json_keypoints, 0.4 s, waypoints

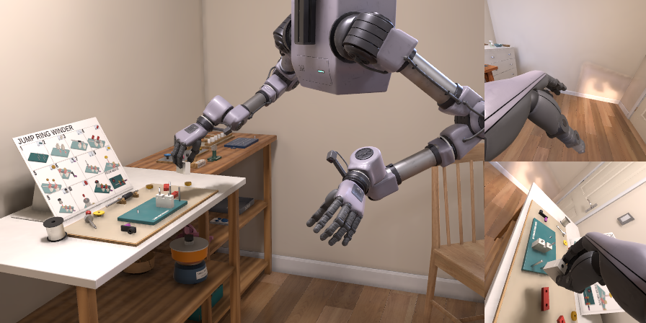R 360 -406 143, 23 -20 -95, 91 40 14, 14, tips 15 31 125, 22 61 125, 5 60 126, -12 42 56, -28 40 52. L 243 364 164, 72 -6 -69, -24 -95 -17, 96, tips 15 12 123, 26 -105 124, 5 -106 125, -16 -106 122, -40 -102 103. Base. Camera 794 1479 619, -31 -92 -24, -95 33 -2
{"right": {"points": [332.1, -381.9, 257.1, 344.4, -413.3, 140.6, 375.6, -399.5, 145.3], "thumb": [15.3, 31.2, 124.6], "index": [21.7, 61.3, 125.4], "middle": [5.0, 60.0, 126.0], "ring": [-11.7, 42.2, 55.9], "little": [-27.6, 39.7, 51.6]}, "left": {"points": [156.1, 370.4, 246.9, 229.0, 308.2, 154.2, 256.9, 419.0, 174.5], "thumb": [15.0, 12.0, 123.1], "index": [25.9, -105.4, 124.4], "middle": [5.0, -106.2, 125.3], "ring": [-16.1, -106.4, 121.7], "little": [-39.7, -102.0, 103.2]}, "base": [0.0, 0.0, 0.000]}

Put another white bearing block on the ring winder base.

{"right": {"points": [363.6, -360.9, 246.4, 385.2, -392.7, 132.3, 398.8, -377.9, 132.5], "thumb": [17.5, 53.9, 116.3], "index": [20.7, 51.5, 122.2], "middle": [5.0, 47.2, 120.6], "ring": [-11.5, 41.9, 56.6], "little": [-27.3, 39.4, 52.3]}, "base": [-0.1, 0.0, 0.000]}
